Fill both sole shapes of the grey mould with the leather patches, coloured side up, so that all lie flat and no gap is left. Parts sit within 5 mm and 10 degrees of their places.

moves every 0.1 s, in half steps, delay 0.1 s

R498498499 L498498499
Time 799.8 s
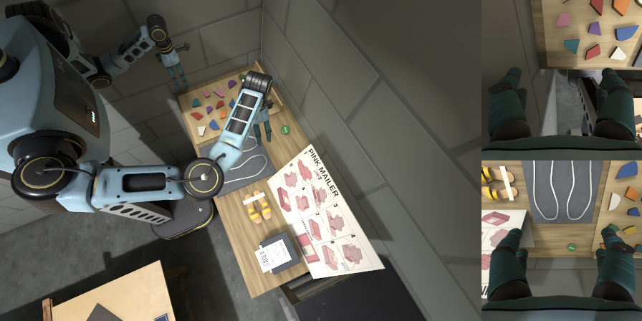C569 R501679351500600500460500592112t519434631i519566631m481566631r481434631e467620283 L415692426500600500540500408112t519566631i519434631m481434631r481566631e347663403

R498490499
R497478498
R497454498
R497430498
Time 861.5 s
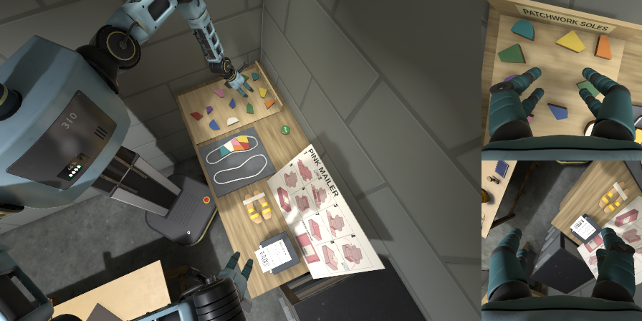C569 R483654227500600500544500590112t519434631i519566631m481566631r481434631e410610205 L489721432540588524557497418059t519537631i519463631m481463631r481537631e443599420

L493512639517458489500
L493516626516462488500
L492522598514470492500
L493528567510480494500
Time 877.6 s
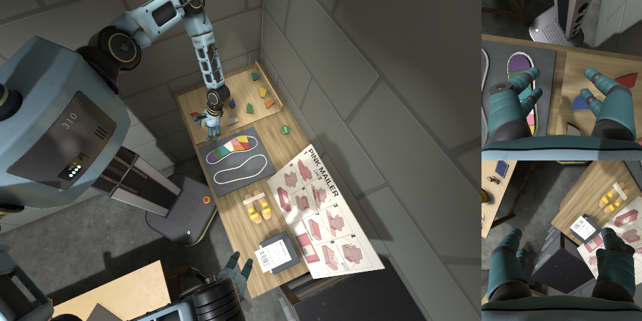C569 R483654227500600500544500590112t519434631i519566631m481566631r481434631e410611205 L446722373463590479450500586064t519540631i519460631m481460631r481539631e448607417

L501532578495506504500
L498530542
L498520517
L498510504
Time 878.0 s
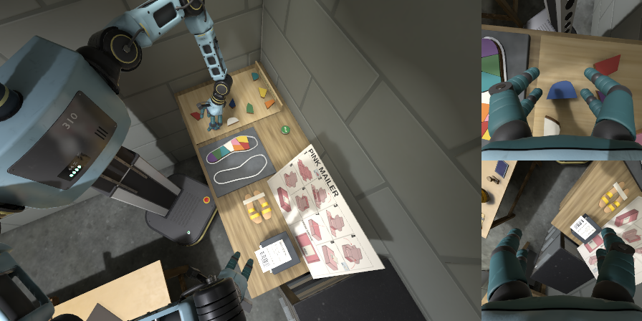C569 R483654227500600500544500590112t519434631i519566631m481566631r481434631e410611205 L447727386459588477452501588064t519540631i519460631m481460631r481539631e448607417

L497504501502500501500
hold
hold
hold
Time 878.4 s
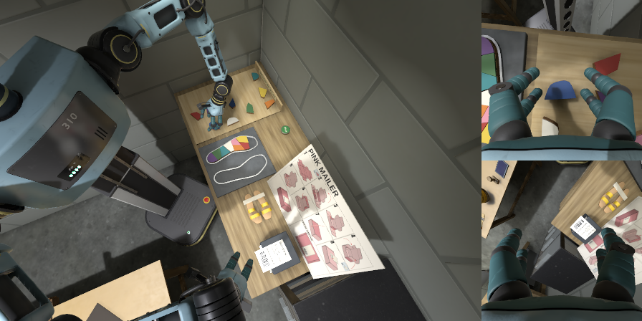C569 R483654227500600500544500590112t519434631i519566631m481566631r481434631e410611205 L447728387458588478452500588064t519540631i519460631m481460631r481539631e448608417

L498508499
L498518499
L496528500
L496530500t500494500i500505500m500505500r500495500
L498526499t500490500
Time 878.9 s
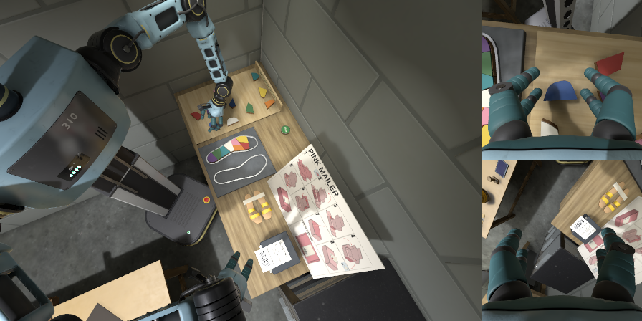C569 R483654227500600500544500590112t519434631i519566631m481566631r481434631e410611205 L447731387458588478452500588064t519540631i519460631m481460631r481539631e449611416

L498518499t500494500i500505500m500505500r500495500
Lt500495500i500505500m500505500r500495500
Lt500497500i500505500m500505500r500495500
Li500505500m500505500
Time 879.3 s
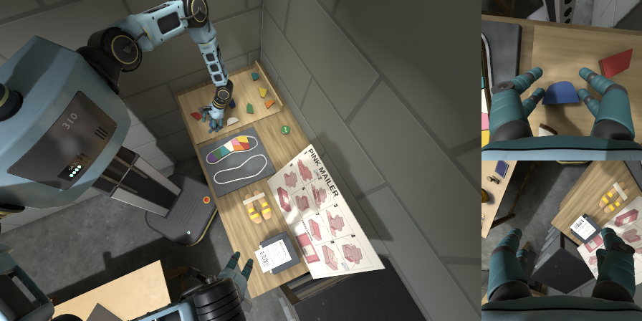C569 R483654227500600500544500590112t519434631i519566631m481566631r481434631e410611205 L447735387458588478452500588052t519533631i519465631m481465631r481534631e450614415

Lt500498500r500496500
Lt500498499i500503499m500505499r500495499
L498496499
L498480499t500501500i500501500m500504500r500497500
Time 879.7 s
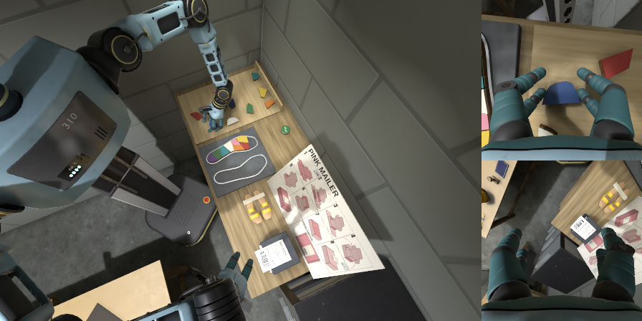C569 R483654227500600500544500590112t519434631i519566631m481566631r481434631e410611205 L447735387458588478452500588043t519529631i519470631m481466631r481533631e450614415

L501460498497508496500t500501500m500504500r500496500
L514450496488536480500i500499501m500505500
L527452492479568463500m500506500r500495500
L540462490474596452500r500494500
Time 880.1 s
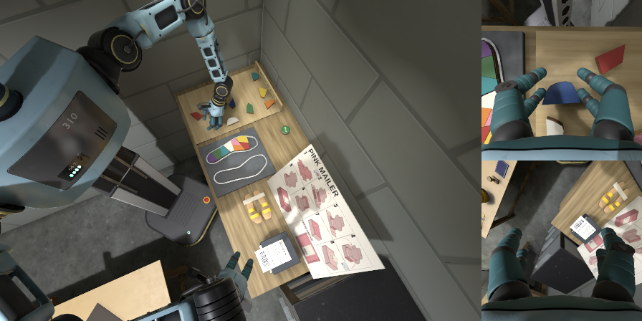C569 R483654227500600500544500590112t519434631i519566631m481566631r481434631e410611205 L448729386462590479464506593044t519530631i519470631m481467631r481533631e448609417

L548474487476608448500m500507499
L555486487480614448500m500507499r500493500
L558492486486616451500m500508499r500492499
L562494486494618453500m500508499
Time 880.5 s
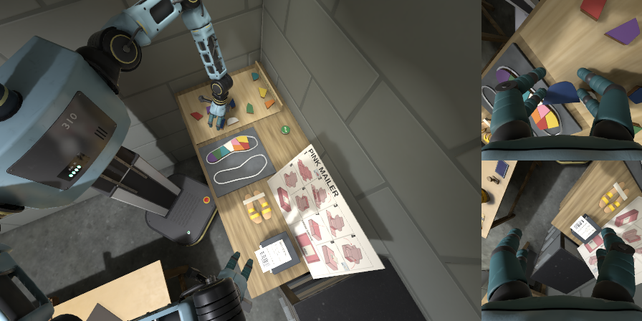C569 R483654227500600500544500590112t519434631i519566631m481566631r481434631e410611205 L458725385480597485533521592044t519530631i519470631m481467631r481533632e446603418

L564496482498618453500m500509499r500491499
L568496480503620456500
L569496478509620457500m500510499r500490499
L571496475517620461500r500490498
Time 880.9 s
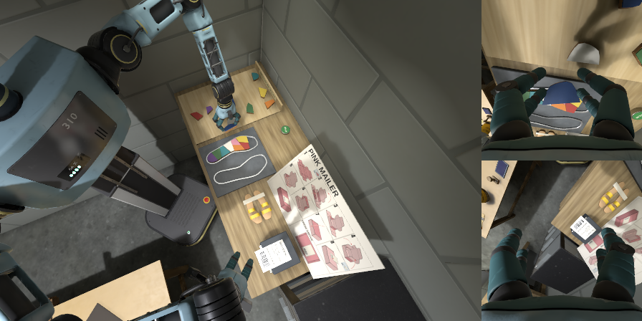C569 R483654227500600500544500590112t519434631i519566631m481566631r481434631e410611205 L470724382499600492590504544044t519530631i519470631m481468631r481533632e447603418

L571496470523618462500m500510498r500489498
L572496468528618465500m500511498
L572496464534616466500r500489498e521530482
L569498460540616469500m500512498r500488498e528536474
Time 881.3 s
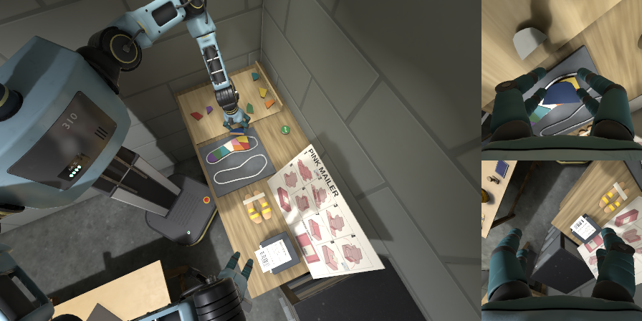C569 R483654227500600500544500590112t519434631i519566631m481566631r481434631e410611205 L484724377518598499594482471044t519530631i519470631m481468632r481532632e449607416

L566500458546614470500
L560504457548606474500m500513497r500487497
L551510460549596477500
L539518466539574483500
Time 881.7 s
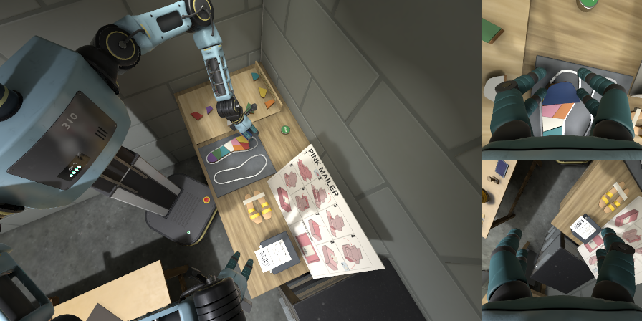C569 R483654227500600500544500590112t519434631i519566631m481566631r481434631e410610205 L496724370537593506549486414044t519530631i519470631m481468631r481532631e454614412

L527526476529552488500m500514497r500486497
L512524486517528493500
L503516495m500515497
L498508499r500485497
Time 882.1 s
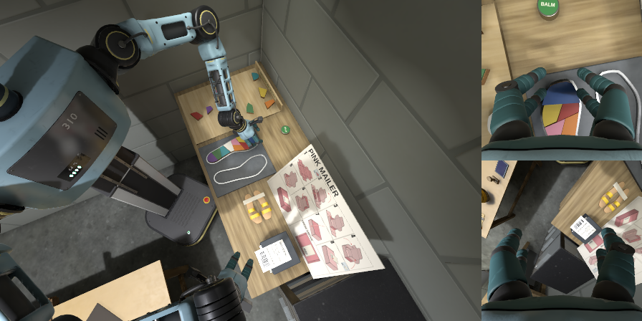C569 R483654227500600500544500590112t519434631i519566631m481566631r481434631e410610205 L501728366546589509520500402044t519530631i519470631m481468631r481532631e457620406

hold
Lm500516497r500484497
L496498498500500500500
hold
Lm500517497r500483497
Lm500517496r500483496
Lm500518496
L496502498500502500500r500482496
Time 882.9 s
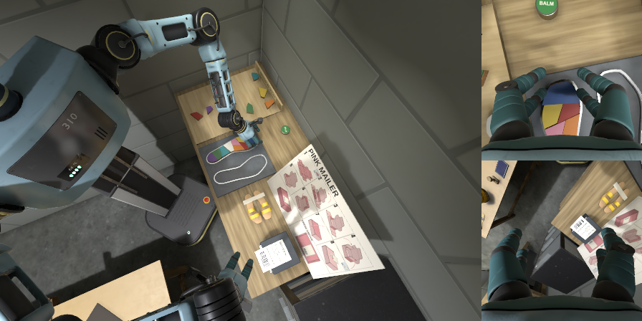C569 R483654227500600500544500590112t519434631i519566631m481566631r481434631e410610205 L501729366546588509520500402044t519530631i519470631m481468631r481532631e457621406

L497506496500504500500
L496510495m500519496
L497514496r500481496
L495512497
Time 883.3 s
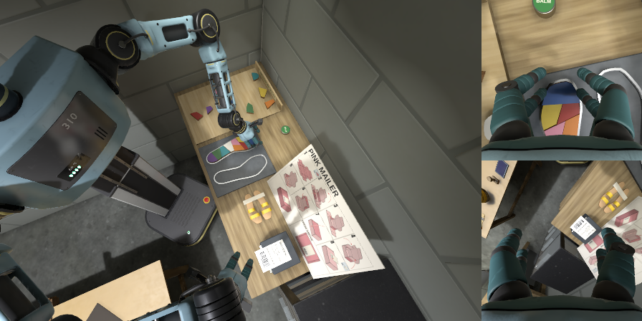C569 R483654227500600500544500590112t519434631i519566631m481566631r481434631e410610205 L501731365546588509518500402044t519530631i519470631m481468631r481532631e458622405

L492510498m500520496
L494508499r500480496
L496508500t500507500i500494500m500514497r500487497
Lt500509500i500491500m500510498r500490498
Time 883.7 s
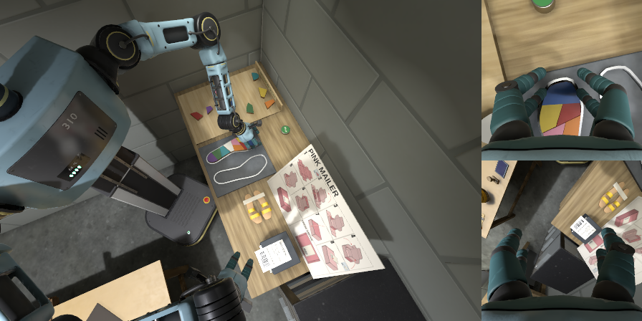C569 R483654227500600500544500590112t519434631i519566631m481566631r481434631e410610205 L501733365546588509518500402044t519530631i519470631m481468631r481532631e458624404

L498502499m500509498r500492498
Lm500507498r500492498
Lm500506499r500494499
Lm500505499r500495499
Lm500504499r500496499
Lm500503499r500497499
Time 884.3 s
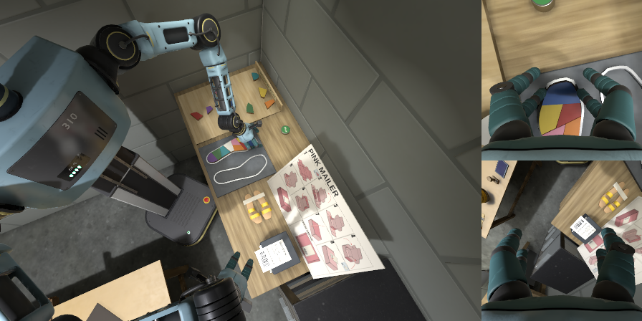C569 R483654227500600500544500590112t519434631i519566631m481566631r481434631e410610205 L501734365546588509518500402061t519539631i519461631m481467631r481533631e458624404

Lm500501500r500498500
Lm500501500r500499500
Lm500499500r500500501
Lm500499500r500501500
Lm500498500r500502500
Lm500497500r500503500
Lm500496500r500504500
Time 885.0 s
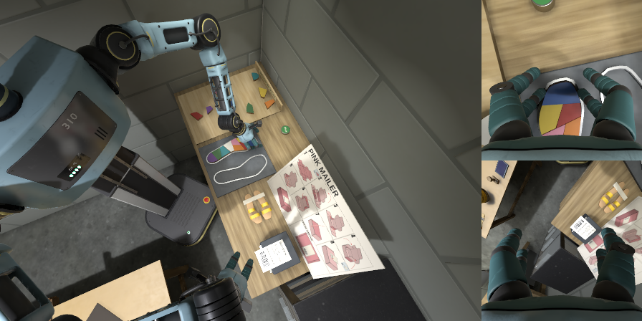C569 R483654227500600500544500590112t519434631i519566631m481566631r481434631e410610205 L501734365546588509518500402061t519539631i519461631m481466631r481535631e458624404

hold
Lm500497500r500503500
hold
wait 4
L496478500
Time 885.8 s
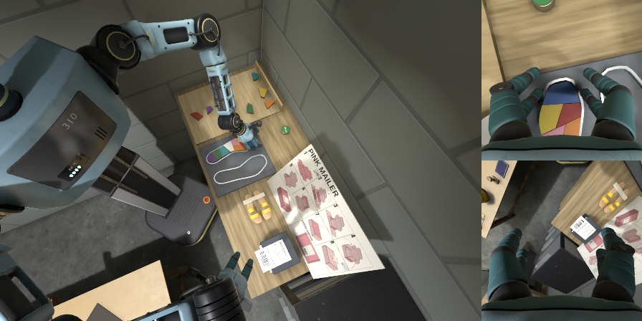C569 R483654227500600500544500590112t519434631i519566631m481566631r481434631e410610205 L501734365546588509518500402061t519539631i519461631m481461631r481539631e458624404

L496456507497494501500
L495442543492466507500
L495440584485436515500t500495500i500505500m500505500r500495500
L491454618482410517500
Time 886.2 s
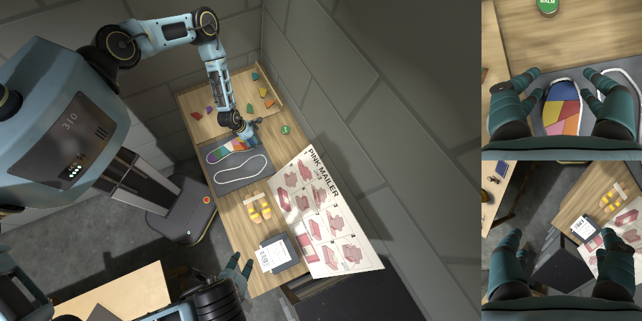C569 R483654226500600500544500590112t519434631i519566631m481566631r481434631e410610205 L500728367544589510524498403062t519539631i519461631m481461631r481539631e457620407

L489470633483394518500t500495500m500505500r500495500
L485488637487386516500t500495500i500505500m500505500r500495500
L484498635493384512500t500495500i500505500m500505500r500495500
L480506628501388510500i500505500m500505500r500495500
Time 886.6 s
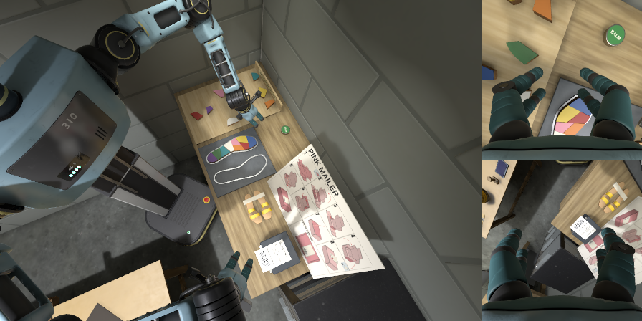C569 R483654227500600500544500590112t519434631i519566631m481566631r481434631e410611205 L498722390525595521575495434051t519533631i519466631m481466631r481534631e452610414

L481512615508398507500t500497499i500506499m500505499r500495499
L484522589510420503500t500499500i500502500m500502500r500498500
L487530561508442502500t500497500i500505499m500504500r500495499
L492528532506468501500t500500501i500500501m500500501r500500501
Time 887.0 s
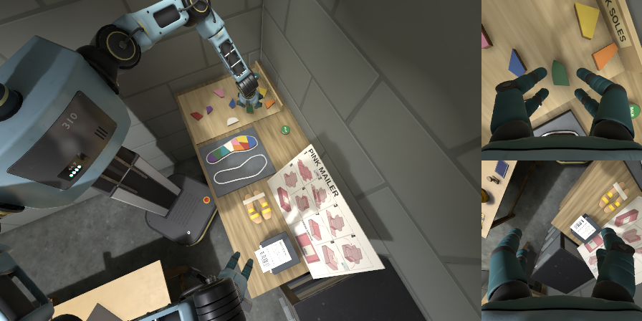C569 R483654227500600500544500590112t519434631i519566631m481566631r481434631e410610205 L495724411503595532600499492041t519529630i519471631m481471630r481529631e452610414

L495518513i500499500
L498508504
Lt500501500r500501500
hold
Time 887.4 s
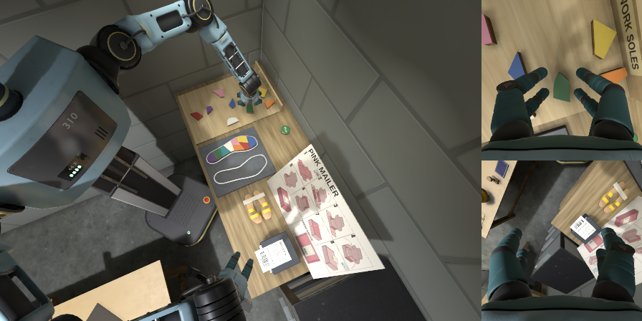C569 R483654227500600500544500590112t519434631i519566631m481566631r481434631e410611205 L495728415498594534600500506041t519529631i519471631m481471631r481529631e454614412

hold
L496508498
L496518498
L496526498500498500500
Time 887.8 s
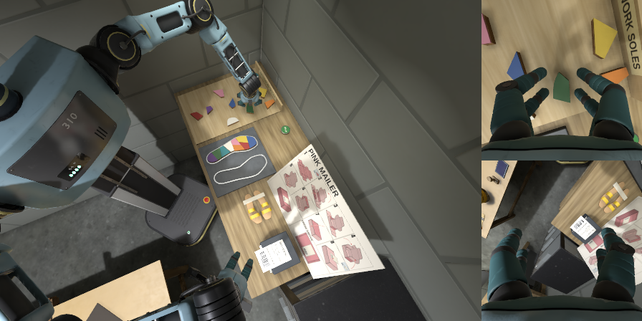C569 R483654227500600500544500590112t519434631i519566631m481566631r481434631e410611205 L495729415498594534600500506042t519529631i519471631m481471631r481529631e454614412

L496530498t500495500i500506500m500505500r500495500
L498526499i500510500
L498518499t500495500i500505500m500505500r500495500
Lt500495500i500505500m500506500r500495500
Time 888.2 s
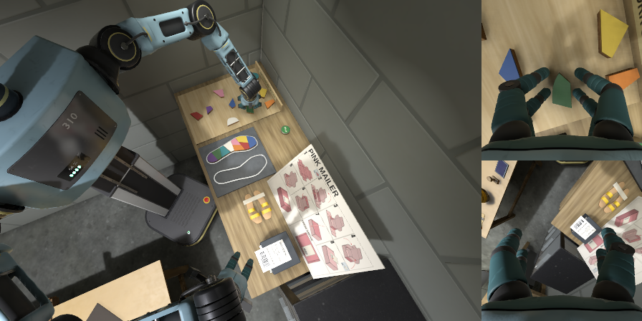C569 R483654227500600500544500590112t519434631i519566631m481566631r481434631e410611205 L495735415497594534600500507033t519525631i519476631m481475631r481526631e455619409

L496502498t500495500i500503500m500505500r500495500
Lt500499500i500501500m500502500r500499500
Lt500498499i500504499m500505498r500495498
Lr500495498
L498496499t500499499
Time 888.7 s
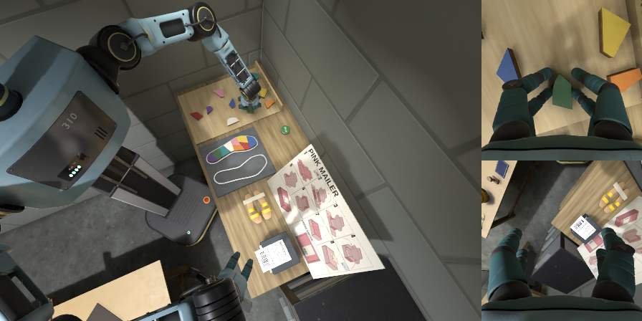C569 R483654227500600500544500590112t519434631i519566631m481566631r481434631e410610205 L494735415498594534600500507025t519521631i519480631m481478631r481523631e455620409

L498478499
L498458492499494497500
L495446459491466491500r500496499
L494446419484432484500
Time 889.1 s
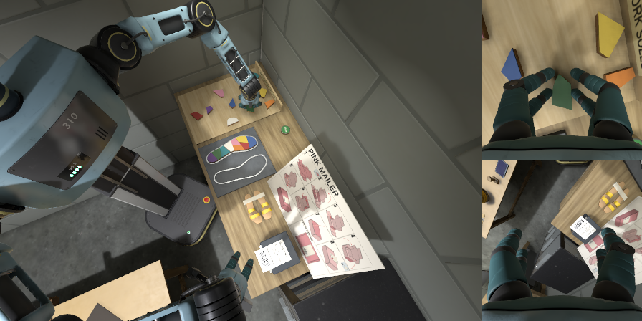C569 R483654227500600500544500590112t519434631i519566631m481566631r481434631e410610205 L495731414498594534600499509022t519520630i519482630m481478631r481523631e454617410

L495458388480406482500
L496470373479394484500e514494492
L498482365480390487500
L500488361480388491500
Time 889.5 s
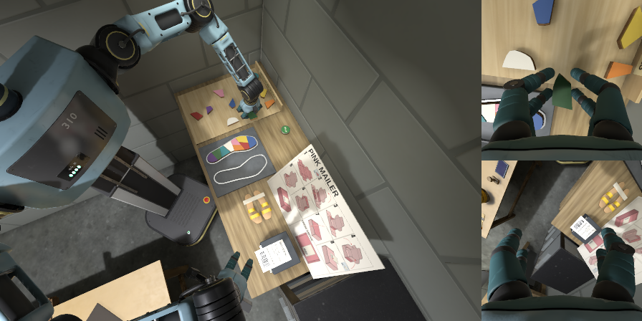C569 R483654227500600500544500590112t519434631i519566631m481566631r481434631e410611205 L494724395493598520579493561022t519520630i519482630m481478631r481523631e454613412

L500492361481388497500
L503494360483388502500
L506496360485390508500
L508498359485390510500
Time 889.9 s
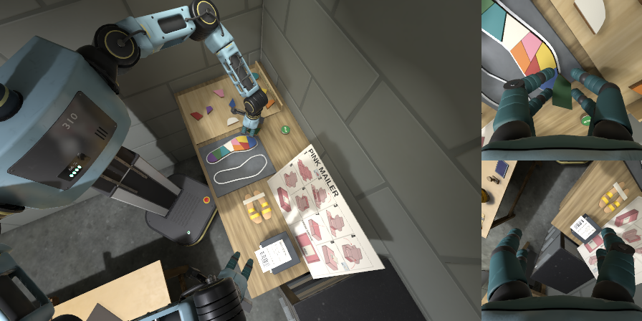C569 R483654227500600500544500590112t519434631i519566631m481566631r481434631e410611205 L495723370488599502522500597022t519520630i519482630m481478631r481523631e458616407

L513500359488390514500
L516502361490392519500
L519506369490396522500
L516512382492406523500e525542434
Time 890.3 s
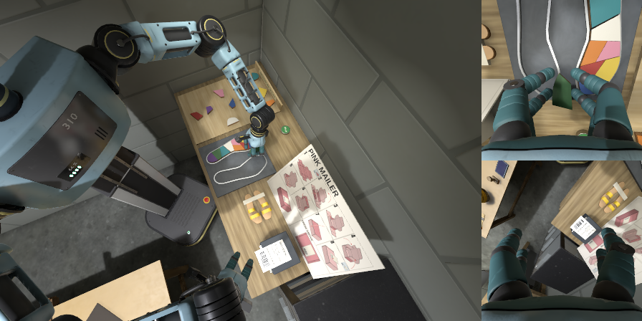C569 R483654227500600500544500590112t519434631i519566631m481566631r481434631e410611205 L497724345482597485456506590022t519520630i519482630m481478631r481523631e463624399

L513522409494426519500
L509528437496450516500
L503526465498472508500
L499518486
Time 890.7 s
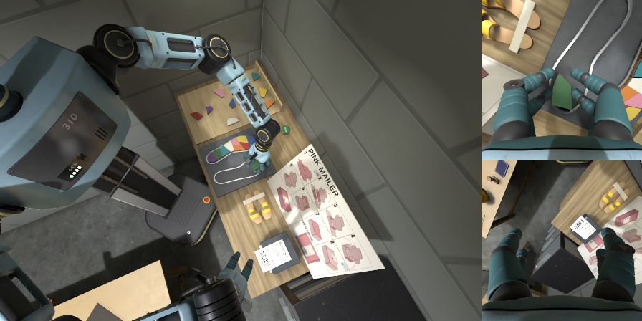C569 R483654226500600500544500590112t519434631i519566631m481566631r481434631e410611205 L500728329479594474423500564022t519520630i519482630m481478631r481523631e466631388

L499508497
hold
hold
hold
hold
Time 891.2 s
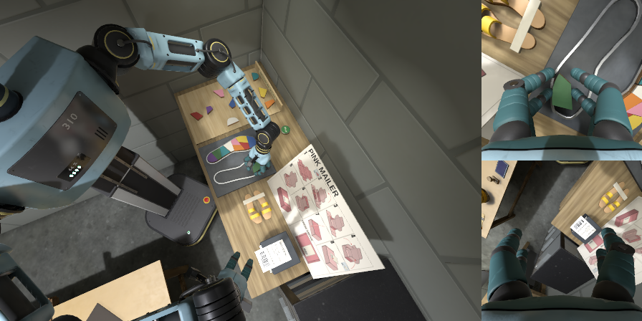C569 R483654226500600500544500590112t519434631i519566631m481566631r481434631e410611205 L500730328479594473421500561022t519520630i519482630m481478631r481523631e466633386

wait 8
L496502498500498500500
L496506498500496500500
L498512499
L498514499
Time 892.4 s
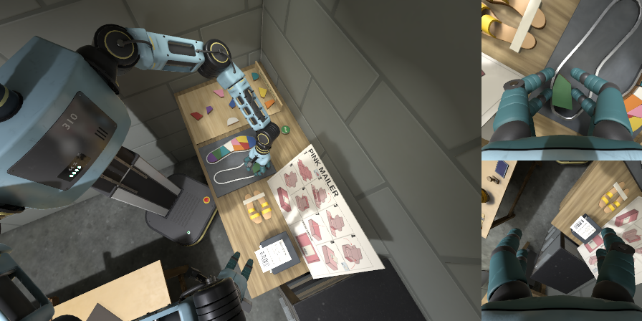C569 R483654226500600500544500590112t519434631i519566631m481566631r481434631e410611205 L500731328480594473420500560022t519520630i519482630m481478631r481523631e466633386

L498514499
L496510498
L497508501
L497506501m500504499
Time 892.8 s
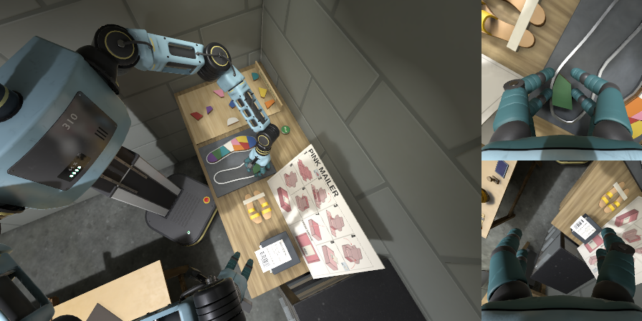C569 R483654226500600500544500590112t519434631i519566631m481566631r481434631e410611205 L500733328480594473420500560022t519520630i519482630m481478631r481523631e466635384

L497504501t500502500i500498500m500502499r500498499
Lt500505501i500493501m500497500r500502500
Lt500507501i500490501m500494500r500505500
Lt500506501i500491501
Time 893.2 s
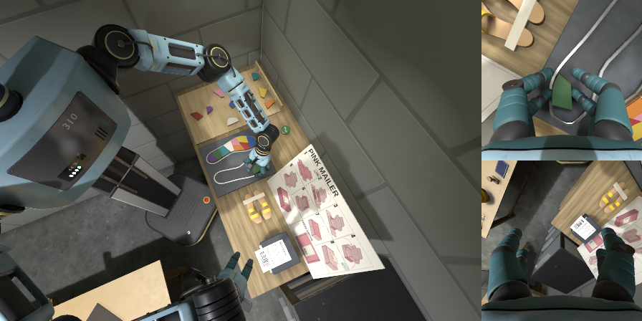C569 R483654226500600500544500590112t519434631i519566631m481566631r481434631e410611205 L500734328480594473420500560028t519523630i519479630m481476631r481524631e466635383

hold
hold
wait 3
L497480501
L493460508501506498500
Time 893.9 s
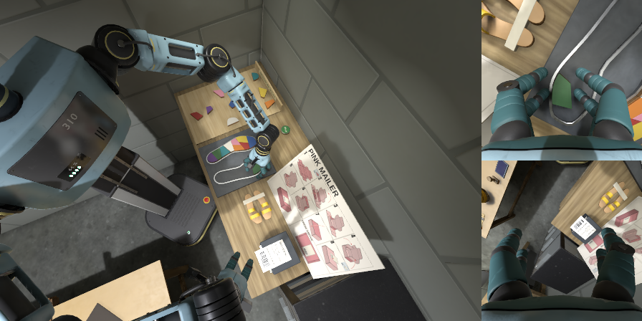C569 R483654226500600500544500590112t519434631i519566631m481566631r481434631e410611205 L500734328480594473420500560040t519528631i519472631m481472631r481528631e466635383

L481446544501526494500
L461448584504552488500
L449458620506570485500
L443470638508582486500
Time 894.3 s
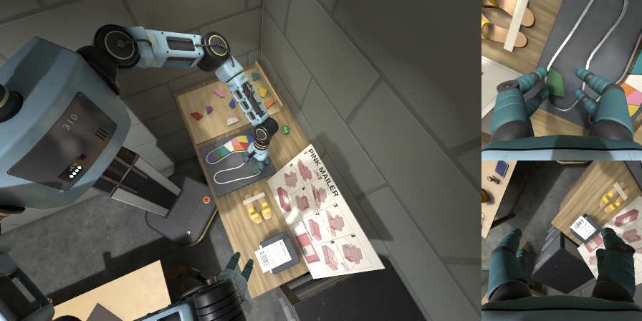C569 R483654226500600500544500590112t519434631i519566631m481566631r481434631e410611205 L498726334480595477429502570040t519528631i519472631m481472631r481528631e465629392

L442482644508586489500
L443490647509588491500
L445494648510588494500
L447496649510588499500
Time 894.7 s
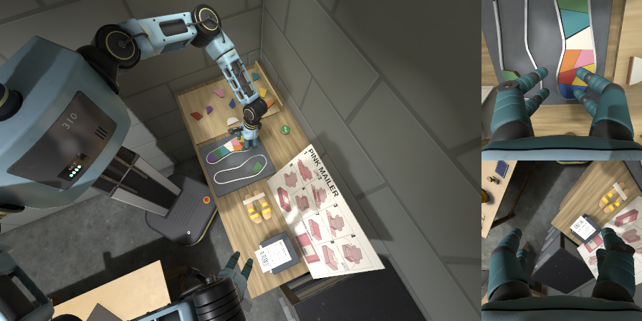C569 R483654227500600500544500590112t519434631i519566631m481566631r481434631e410611205 L488723359481598491472503596040t519528631i519472631m481472631r481528631e458619406

L449498648508588502500
L452500647509588505500
L454502648510588507500
L458504645510588510500
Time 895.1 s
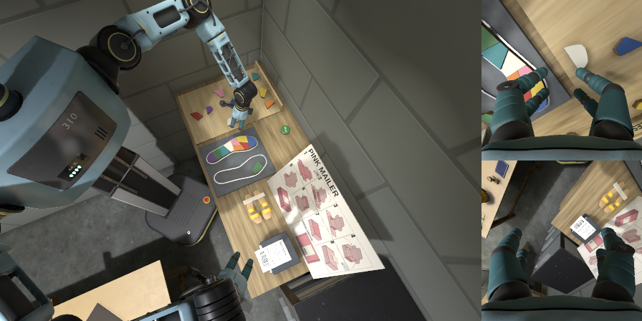C569 R483654227500600500544500590112t519434631i519566631m481566631r481434631e410611205 L480722386480598507526499596040t519528631i519472631m481472631r481528631e452610414

L459508639510584515500
L464512626509578516500
L471520600508562514500
L480524571506544510500
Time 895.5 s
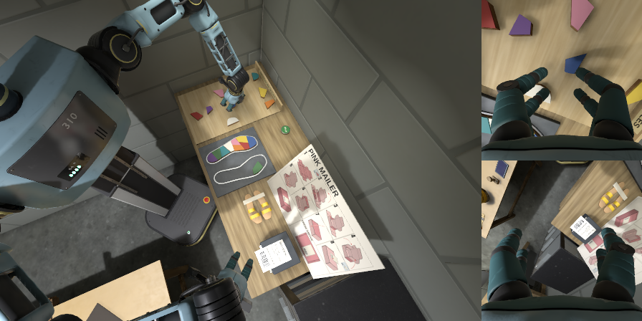C569 R483654227500600500544500590112t519434631i519566631m481566631r481434631e410611205 L473724412481596522571498571040t519528631i519472631m481472631r481528631e448605417

L486524538503524506500
L494516515
L496508503
hold
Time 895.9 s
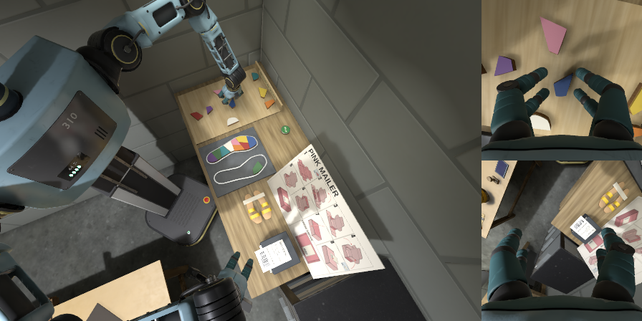C569 R483654227500600500544500590112t519434631i519566631m481566631r481434631e410611205 L470728421481594528583501555040t519528631i519472631m481472631r481528631e448608417

L496500498501500498500
hold
hold
hold
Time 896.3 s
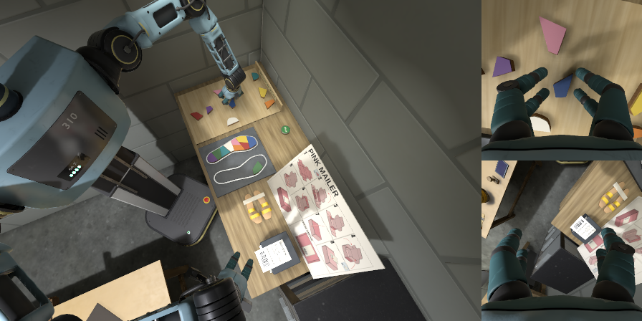C569 R483654227500600500544500590112t519434631i519566631m481566631r481434631e410611205 L470729421481594529584500555040t519528631i519472631m481472631r481528631e449608417

L499508497
L499518497
L499528497
L498530499t500495500i500506500m500505500r500495500
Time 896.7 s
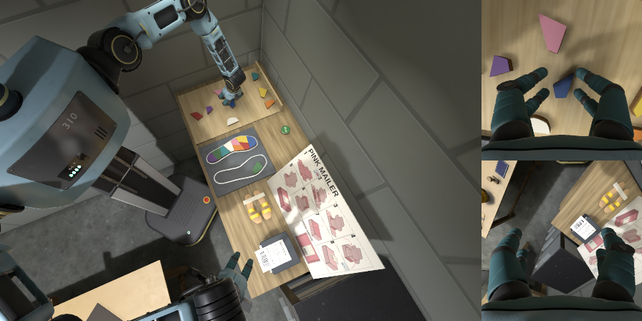C569 R483654227500600500544500590112t519434631i519566631m481566631r481434631e410611205 L471731421481594529584500555040t519528631i519472631m481472631r481528631e449609416

L496524498i500510500m500510500r500490500
L496516498t500495500i500505500
L498508499t500495500i500505500m500504500r500496500
Lt500495500i500504500m500499500r500501500
